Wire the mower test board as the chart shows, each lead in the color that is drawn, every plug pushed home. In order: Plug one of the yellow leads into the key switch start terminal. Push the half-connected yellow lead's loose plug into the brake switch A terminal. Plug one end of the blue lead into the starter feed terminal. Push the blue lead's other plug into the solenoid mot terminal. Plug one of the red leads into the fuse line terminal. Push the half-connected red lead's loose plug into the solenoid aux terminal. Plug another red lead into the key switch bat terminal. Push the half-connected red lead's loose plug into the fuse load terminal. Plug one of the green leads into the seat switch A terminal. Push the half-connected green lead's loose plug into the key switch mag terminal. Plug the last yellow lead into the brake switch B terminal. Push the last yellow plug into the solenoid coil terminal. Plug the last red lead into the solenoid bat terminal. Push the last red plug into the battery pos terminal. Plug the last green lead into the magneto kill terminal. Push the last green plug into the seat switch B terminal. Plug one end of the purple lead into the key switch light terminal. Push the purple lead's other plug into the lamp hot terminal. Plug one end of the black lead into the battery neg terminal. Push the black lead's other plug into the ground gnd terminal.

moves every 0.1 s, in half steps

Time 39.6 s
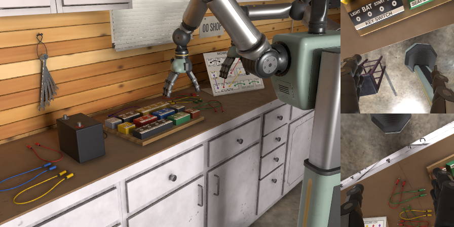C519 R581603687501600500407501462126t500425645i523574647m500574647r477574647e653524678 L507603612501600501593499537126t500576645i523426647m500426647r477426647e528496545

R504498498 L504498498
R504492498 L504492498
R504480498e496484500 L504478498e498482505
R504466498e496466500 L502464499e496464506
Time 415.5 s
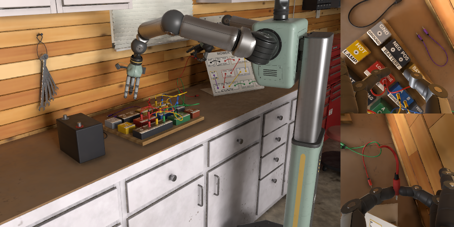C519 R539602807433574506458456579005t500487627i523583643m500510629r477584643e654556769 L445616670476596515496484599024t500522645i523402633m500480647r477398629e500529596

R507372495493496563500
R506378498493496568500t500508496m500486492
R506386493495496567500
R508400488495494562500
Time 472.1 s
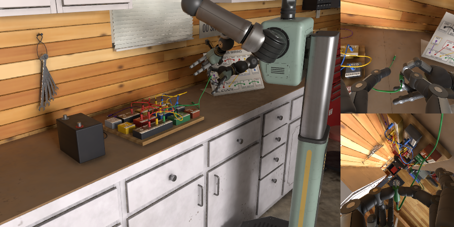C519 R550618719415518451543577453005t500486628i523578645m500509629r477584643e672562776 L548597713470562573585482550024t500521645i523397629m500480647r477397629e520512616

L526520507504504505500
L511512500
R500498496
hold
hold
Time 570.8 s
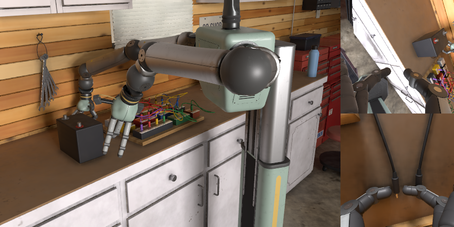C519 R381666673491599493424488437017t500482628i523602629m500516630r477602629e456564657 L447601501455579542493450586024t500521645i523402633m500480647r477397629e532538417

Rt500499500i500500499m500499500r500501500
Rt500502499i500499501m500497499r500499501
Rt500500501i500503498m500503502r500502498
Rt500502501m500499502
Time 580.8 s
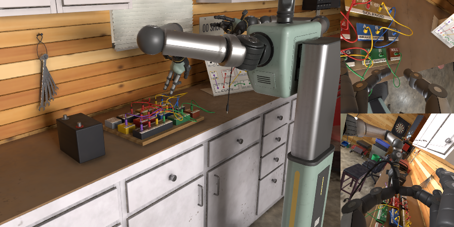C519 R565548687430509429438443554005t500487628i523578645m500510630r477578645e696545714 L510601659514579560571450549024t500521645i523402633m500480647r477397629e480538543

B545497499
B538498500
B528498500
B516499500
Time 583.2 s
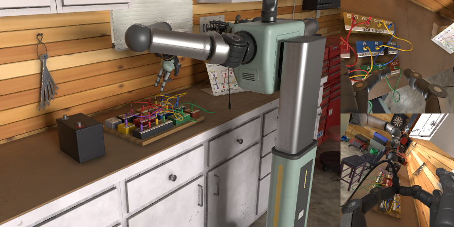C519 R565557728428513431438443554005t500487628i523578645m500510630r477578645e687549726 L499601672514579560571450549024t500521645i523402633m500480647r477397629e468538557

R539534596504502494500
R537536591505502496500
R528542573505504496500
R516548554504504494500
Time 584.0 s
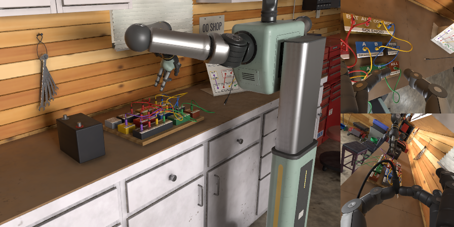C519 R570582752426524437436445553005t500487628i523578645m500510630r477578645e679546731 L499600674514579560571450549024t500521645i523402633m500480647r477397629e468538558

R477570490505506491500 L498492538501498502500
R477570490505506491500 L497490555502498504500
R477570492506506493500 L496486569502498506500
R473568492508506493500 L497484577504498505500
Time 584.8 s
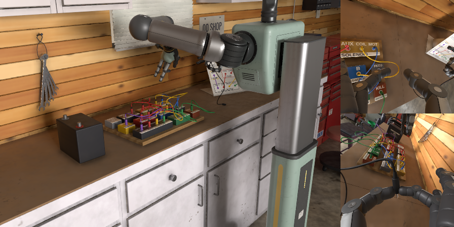C519 R549610751426537444434447553005t500487628i523578645m500510630r477578645e665551738 L498596706507578563573453550024t500521645i523402633m500480647r477397629e469532587

R382530507505506496500 L505490582504498505500
R376528508504506494500 L509492581504498505500
R384522506505504496500 L511494580504496505500
R400518504505504496500 L513496579505496507500
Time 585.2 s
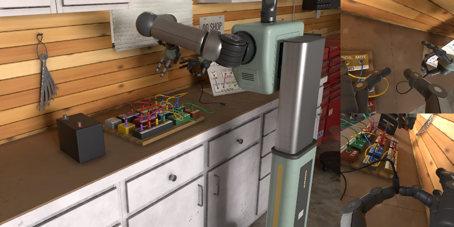C519 R526616753426541447433448554005t500487628i523578645m500510630r477578645e642555742 L500595723504577564574454550024t500521645i523402633m500480647r477397629e474531605

R432512502 L515496578503496507500
R457504500504504498500 L520496580502496506500
R481500501 L527504576504498505500
L527510567504498505500
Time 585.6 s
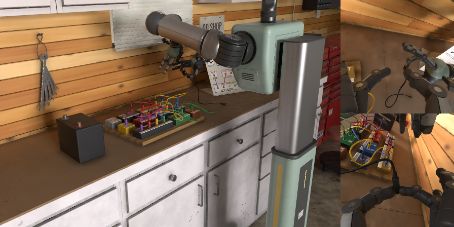C519 R515618754425543449434448554005t500487628i523578645m500510630r477578645e632557742 L504596743499575566575457551024t500521645i523402633m500480647r477397629e483531621

L526516552504498505500
L523520534503498503500
L518520517
L512514504501498502500
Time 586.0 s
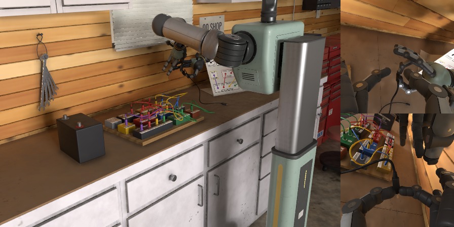C519 R515618754425543450434448554005t500487628i523578645m500510630r477578645e632557742 L509600751497575566575457551024t500521645i523402633m500480647r477397629e489534630

L507508497
hold
hold
hold
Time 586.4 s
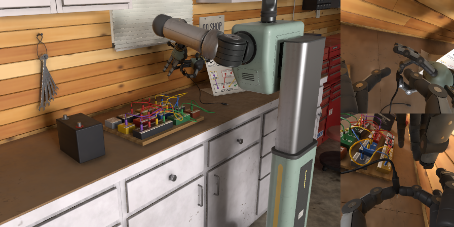C519 R515618754425543450434448554005t500487628i523578645m500510630r477578645e632557742 L510601751496575566575458551024t500521645i523402633m500480647r477397629e490535631

hold
hold
L498496494
hold
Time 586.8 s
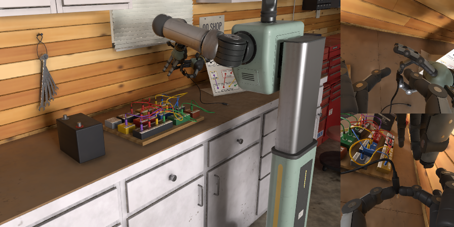C519 R515618754425543450434448554005t500487628i523578645m500510630r477578645e632557742 L509601750496575566575458551024t500521645i523402633m500480647r477397629e490534631

hold
hold
hold
hold
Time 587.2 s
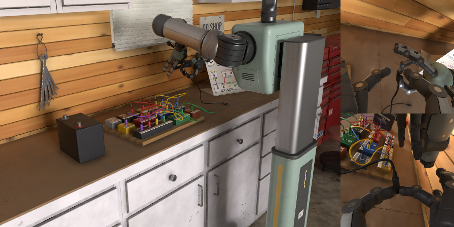C519 R515618754425543450434448554005t500487628i523578645m500510630r477578645e632557742 L509601750496575566575458551024t500521645i523402633m500480647r477397629e489534631

hold
hold
hold
hold
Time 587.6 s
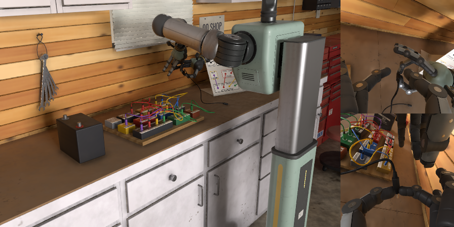C519 R515618754425543450434448554005t500487628i523578645m500510630r477578645e632557742 L509601750496575566575458551024t500521645i523402633m500480647r477397629e490534631

hold
hold
hold
hold
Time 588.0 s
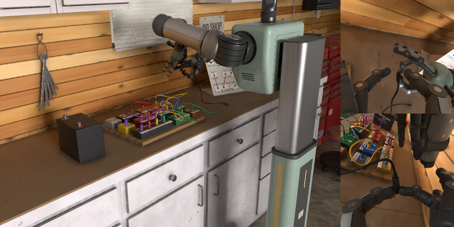C519 R515618754425543450434448554005t500487628i523578645m500510630r477578645e632557742 L509601750496575566575458551024t500521645i523402633m500480647r477397629e490534631

hold
hold
hold
hold
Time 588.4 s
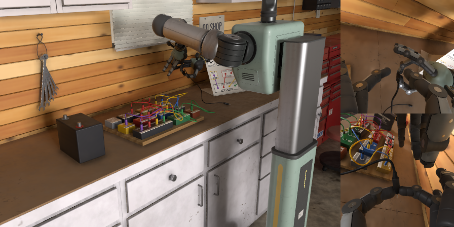C519 R515618754425543450434448554005t500487628i523578645m500510630r477578645e632557742 L509601750496575566575458551024t500521645i523402633m500480647r477397629e490534631

hold
hold
hold
hold
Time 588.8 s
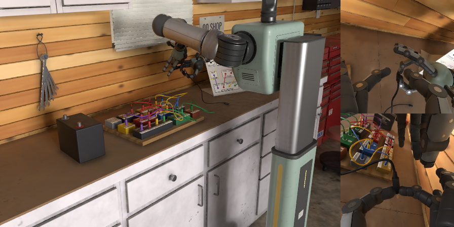C519 R515618754425543450434448554005t500487628i523578645m500510630r477578645e632557742 L509601750496575566575458551024t500521645i523402633m500480647r477397629e490534631

hold
hold
hold
hold
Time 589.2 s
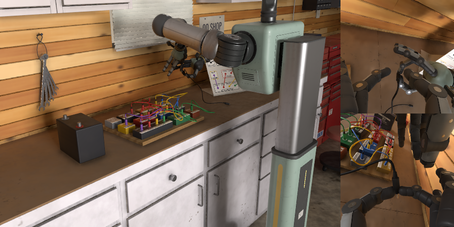C519 R515618754425543450434448554005t500487628i523578645m500510630r477578645e632557742 L509601750496575566575458551024t500521645i523402633m500480647r477397629e490534631

hold
hold
hold
hold
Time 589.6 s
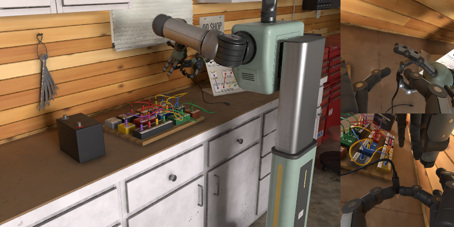C519 R515618754425543450434448554005t500487628i523578645m500510630r477578645e632557742 L509601750496575566575458551024t500521645i523402633m500480647r477397629e490534631

hold
hold
hold
hold
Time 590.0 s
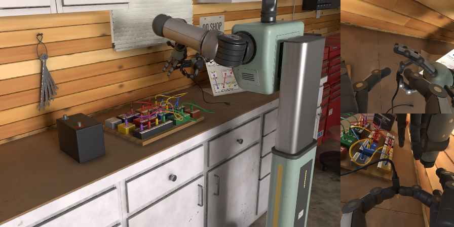C519 R515618754425543450434448554005t500487628i523578645m500510630r477578645e632557742 L509601750496575566575458551024t500521645i523402633m500480647r477397629e490534631

hold
hold
hold
hold
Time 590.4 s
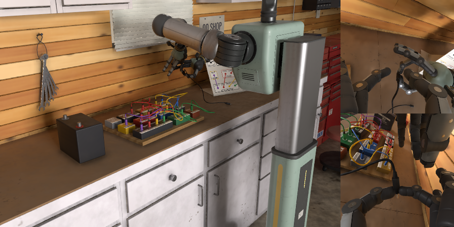C519 R515618754425543450434448554005t500487628i523578645m500510630r477578645e632557742 L509601750496575566575458551024t500521645i523402633m500480647r477397629e490534631

hold
hold
hold
hold
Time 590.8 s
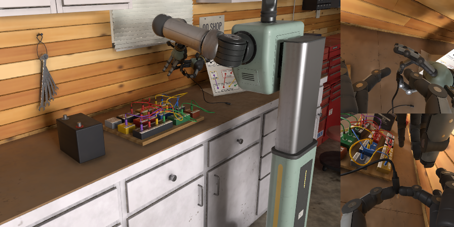C519 R515618754425543450434448554005t500487628i523578645m500510630r477578645e632557742 L509601750496575566575458551024t500521645i523402633m500480647r477397629e490534631

hold
hold
hold
hold
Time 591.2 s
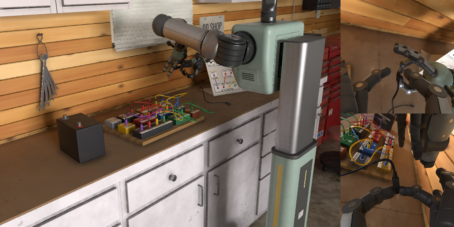C519 R515618754425543450434448554005t500487628i523578645m500510630r477578645e632557742 L509601750496575566575458551024t500521645i523402633m500480647r477397629e490534631

hold
hold
hold
hold
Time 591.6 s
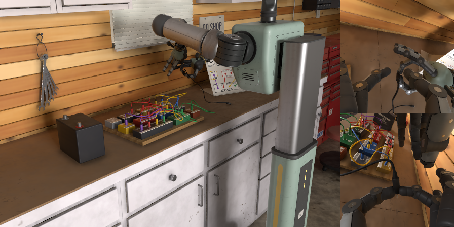C519 R515618754425543450434448554005t500487628i523578645m500510630r477578645e632557742 L509601750496575566575458551024t500521645i523402633m500480647r477397629e490534631

hold
hold
Rt500507497m500486490
hold
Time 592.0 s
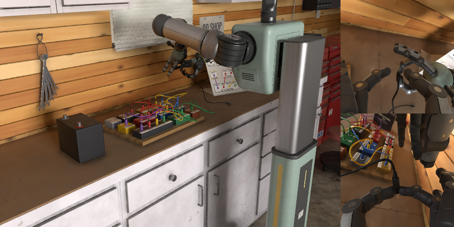C519 R515618754425543450434448554005t500487628i523578645m500510630r477578645e632557742 L509601750496575566575458551024t500521645i523402633m500480647r477397629e490534631

hold
hold
hold
hold
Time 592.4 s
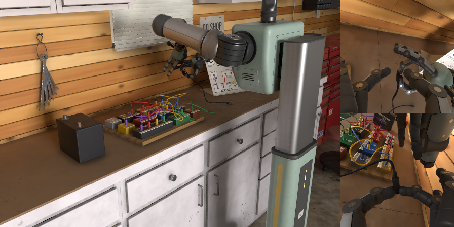C519 R515618754425543450434448554005t500487628i523578645m500510630r477578645e632557742 L509601750496575566575458551024t500521645i523402633m500480647r477397629e490534631

hold
hold
hold
hold
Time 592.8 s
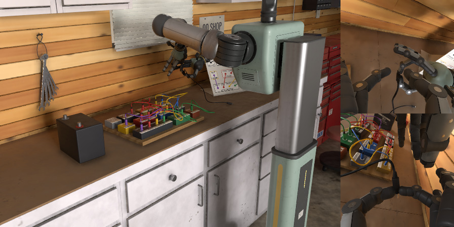C519 R515618754425543450434448554005t500487628i523578645m500510630r477578645e632557742 L509601750496575566575458551024t500521645i523402633m500480647r477397629e490534631

hold
hold
hold
hold
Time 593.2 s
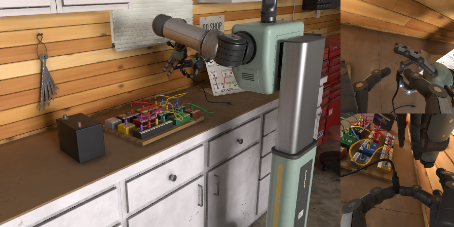C519 R515618754425543450434448554005t500487628i523578645m500510630r477578645e632557742 L509601750496575566575458551024t500521645i523402633m500480647r477397629e490534631

hold
hold
hold
hold
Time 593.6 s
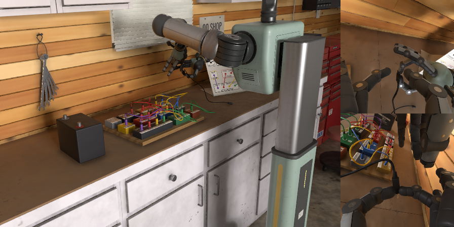C519 R515618754425543450434448554005t500487628i523578645m500510630r477578645e632557742 L509601750496575566575458551024t500521645i523402633m500480647r477397629e490534631

hold
hold
hold
hold
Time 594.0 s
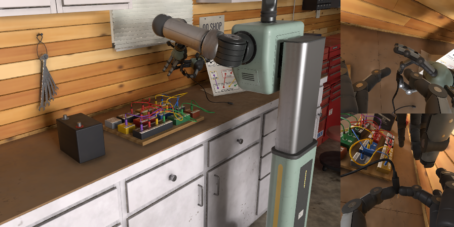C519 R515618754425543450434448554005t500487628i523578645m500510630r477578645e632557742 L509601750496575566575458551024t500521645i523402633m500480647r477397629e490534631

hold
hold
hold
hold
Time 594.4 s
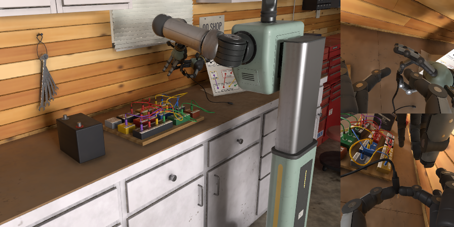C519 R515618754425543450434448554005t500487628i523578645m500510630r477578645e632557742 L509601750496575566575458551024t500521645i523402633m500480647r477397629e490534631

hold
hold
hold
hold
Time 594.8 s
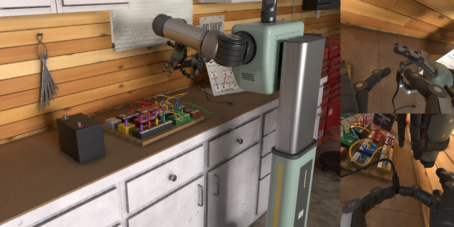C519 R515618754425543450434448554005t500487628i523578645m500510630r477578645e632557742 L509601750496575566575458551024t500521645i523402633m500480647r477397629e490534631

hold
hold
hold
hold
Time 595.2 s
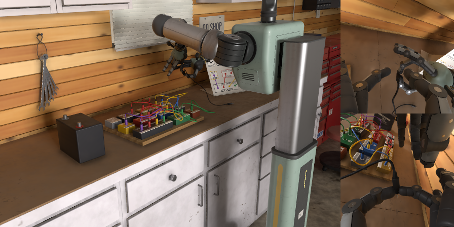C519 R515618754425543450434448554005t500487628i523578645m500510630r477578645e632557742 L509601750496575566575458551024t500521645i523402633m500480647r477397629e490534631

hold
hold
L504504498
L508510499502502499500
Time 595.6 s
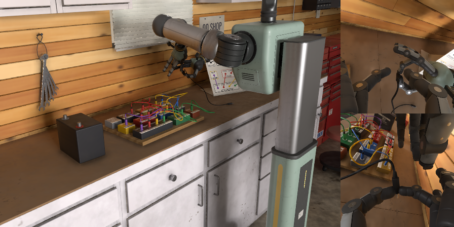C519 R515618754425543450434448554005t500487628i523578645m500510630r477578645e632557742 L510602751497575567575458551024t500521645i523402633m500480647r477397629e490535631

L514520498504502498500
L517526500
L521530498504500498500
L523530497
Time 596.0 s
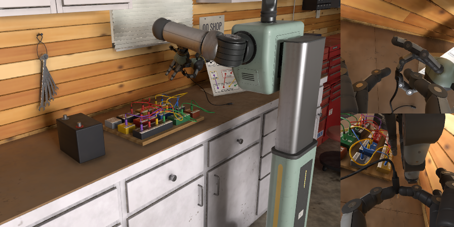C519 R515618754425543450434448554005t500487628i523578645m500510630r477578645e632557742 L514608751498573568575456550024t500521645i523402633m500480647r477397629e489538632

L521526494502502499500
L517516493t500498500m500502500
L510510492t500496499i500496497m500505498r500501501
L506506493t500498500i500496496m500502500r500500501
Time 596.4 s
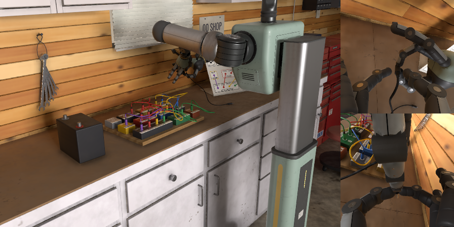C519 R515618754425543450434448554005t500487628i523578645m500510630r477578645e632557742 L517612751498573569575455549019t500519645i523400632m500483646r477397629e489541632

hold
hold
Lt500498500m500501500
Lt500495500m500505500
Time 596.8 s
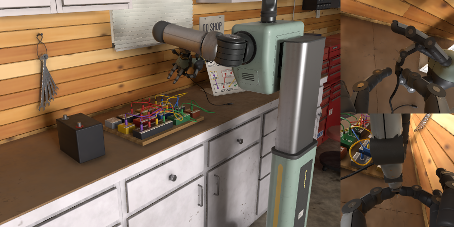C519 R515618754425543450434448554005t500487628i523578645m500510630r477578645e632557742 L517612750498573569575455549019t500519645i523398629m500482647r477399630e489541632

Lt500495500
Lt500495500m500505500
Lt500499500m500505500
Lm500505500
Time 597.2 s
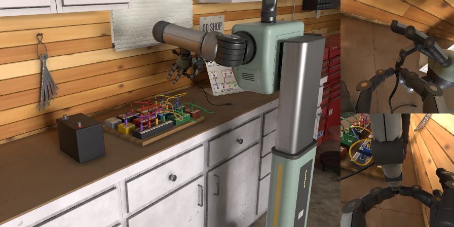C519 R515618754425543450434448554005t500487628i523578645m500510630r477578645e632557742 L517612750498573569575455549010t500515645i523398629m500488647r477399631e489541632

Lt500495498m500506497
Lt500485494i500503503m500519490r500501501
Lt500477488i500505504m500530481r500504504
Lt500475486i500506505m500534478r500507506
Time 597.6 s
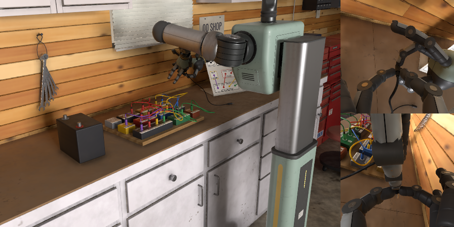C519 R515618754425543450434448554005t500487628i523578645m500510630r477578645e632557742 L517612751498573569575455549006t500513644i523401632m500490646r477401633e489541632

L500498496i500506505r500508506
Lt500476488i500506505r500506505
Lt500477488i500507505r500506504
Li500507504r500506504
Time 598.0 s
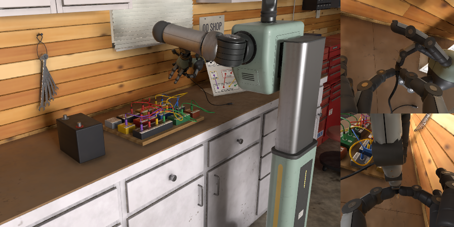C519 R515618754425543450434448554005t500487628i523578645m500510630r477578645e632557742 L517612751498573569575455549005t500513644i523408638m500490646r477409639e489541633

Li500507504
Rt500505497m500489493 Li500507504r500505503
Rt500502499m500496498 Li500507504
Rt500499500m500501500 Li500507504
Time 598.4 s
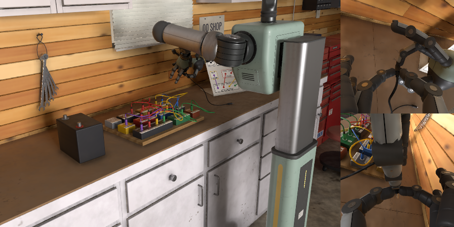C519 R515618754425543450434448554005t500487628i523578645m500510630r477578645e632557742 L517612751498573569575456549005t500513644i523416642m500490646r477414642e489541633

Li500507503r500503501
Rt500499500m500501500
Rt500499500 Lr500503501
Rt500497500m500503500 Li500501501r500504502
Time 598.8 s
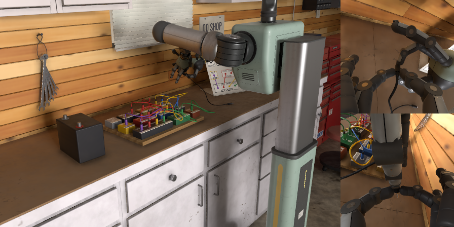C519 R515618754425543450434448554008t500485628i523578645m500512630r477578645e632557742 L517612750498573569575455549005t500513644i523422645m500490646r477418643e489541632

Rt500493500i500508496m500507500r500508496 Lr500505502
Ri500513493r500514492
Rt500496500i500514492m500504500r500514492
Rt500499500i500513492r500513492
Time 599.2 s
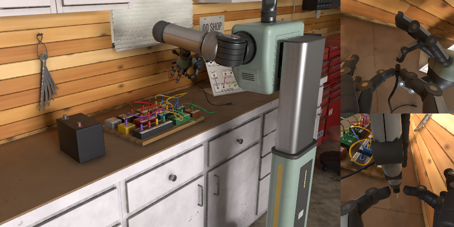C519 R515618754425543450434448554020t500480628i523591638m500518630r477590638e632557742 L517612750498573569575455549005t500513644i523422645m500490646r477423645e489541632

Ri500510493r500510494
Ri500509493r500508494
Ri500506495r500506495
hold
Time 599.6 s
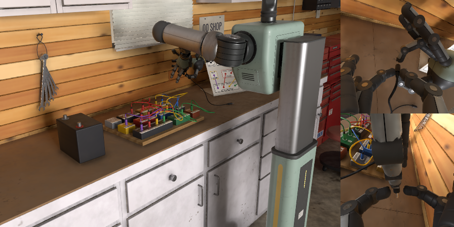C519 R515618754425543450434448554020t500480628i523601630m500518630r477598633e632557742 L517612750498573569575455549005t500513644i523422645m500490646r477423645e489541632

R504494498i500502498
R510490503 L501498497
R521484509 L505500496
R531478513503500501500 L507500497
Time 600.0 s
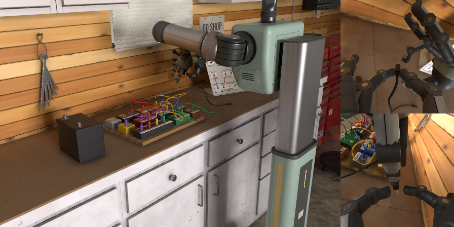C519 R518616756425543450434448554020t500480628i523602629m500518630r477598633e634556742 L517612750498573569575455549005t500513644i523422645m500490646r477423645e489541633

R548476522510502503500 L514500497
R561480527519506505500e553468498 L517502495
R577490529535510507500e584464494 L522504495
R589502528549512510500r500504496 L524504495
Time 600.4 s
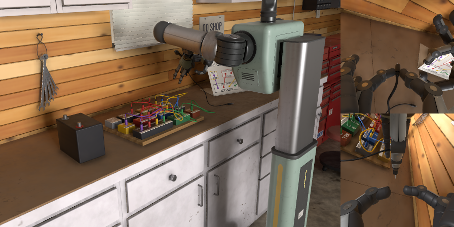C519 R533614763420548464440434546020t500480628i523602629m500518630r477598633e648549742 L521613750499573569575455549005t500513644i523422645m500490646r477423645e490542634

R597516525562512509500 L526504494
R598524523570512508500e616514466 L524504496
R594530520574506502500e605528461 L524506496
R596534517576500497500 L524506496
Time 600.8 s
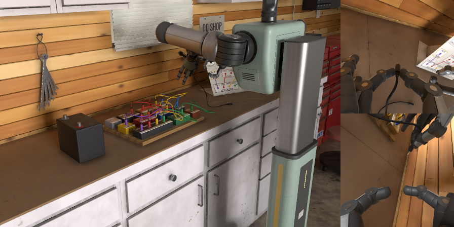C519 R554620769416555497445417508020t500480628i523602629m500518630r477598633e674551734 L527615750498573569575456549005t500513644i523422645m500490646r477423645e492543636

R590534513576494491500r500504496 L524506496
R587536508574488485500 L524506496
R581536504571480478500 L524504496
R575536498565476474500 L523504497
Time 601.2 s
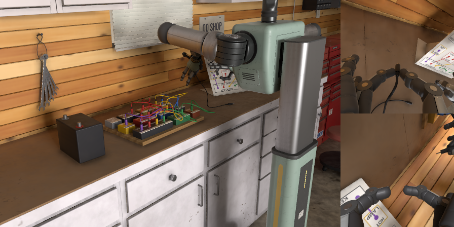C519 R573628772422560519438433459020t500480628i523602629m500518630r477598633e690556724 L533616750498573569575455549005t500513644i523422645m500490646r477423645e494544638

R568536492560468467500r500506494 L522504495
R559536487556462462500 L518504497
R548534480548458459500r500504496 L512502497
R540536475539456454500r500504496 L507502497
